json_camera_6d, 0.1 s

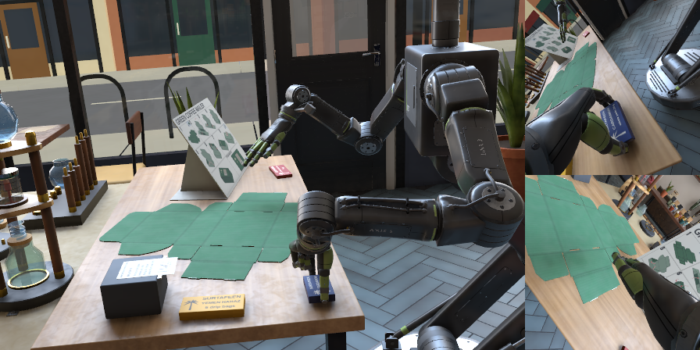R 48 -38 1641, 12 94 31, -90 23 -37, 28, tips 56 104 74, 27 141 100, 5 153 102, -17 142 102, -40 123 85. L 117 219 1046, 8 95 30, 6 30 -95, 80, tips 15 1 124, 24 -94 126, 6 -94 125, -10 -42 56, -22 -42 51. Base. Camera 1329, -7 -95 -29
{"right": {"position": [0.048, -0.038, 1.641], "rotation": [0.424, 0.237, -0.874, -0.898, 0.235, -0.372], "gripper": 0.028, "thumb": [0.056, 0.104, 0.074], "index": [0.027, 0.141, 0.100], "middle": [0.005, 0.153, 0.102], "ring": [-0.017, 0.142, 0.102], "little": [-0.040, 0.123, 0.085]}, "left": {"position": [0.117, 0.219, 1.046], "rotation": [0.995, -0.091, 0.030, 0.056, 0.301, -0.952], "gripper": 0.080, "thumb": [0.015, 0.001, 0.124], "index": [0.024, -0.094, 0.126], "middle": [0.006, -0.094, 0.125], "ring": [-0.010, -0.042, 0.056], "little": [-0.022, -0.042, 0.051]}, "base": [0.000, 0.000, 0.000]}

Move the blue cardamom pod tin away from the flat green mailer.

{"right": {"position": [0.048, -0.038, 1.641], "rotation": [0.424, 0.237, -0.874, -0.898, 0.234, -0.372], "gripper": 0.028, "thumb": [0.055, 0.104, 0.074], "index": [0.027, 0.144, 0.096], "middle": [0.005, 0.153, 0.102], "ring": [-0.018, 0.145, 0.098], "little": [-0.040, 0.124, 0.084]}, "left": {"position": [0.117, 0.225, 1.049], "rotation": [0.995, -0.091, 0.030, 0.056, 0.296, -0.954], "gripper": 0.065, "thumb": [0.016, -0.018, 0.125], "index": [0.023, -0.083, 0.126], "middle": [0.006, -0.085, 0.125], "ring": [-0.011, -0.042, 0.056], "little": [-0.021, -0.042, 0.051]}, "base": [0.000, 0.000, 0.000]}
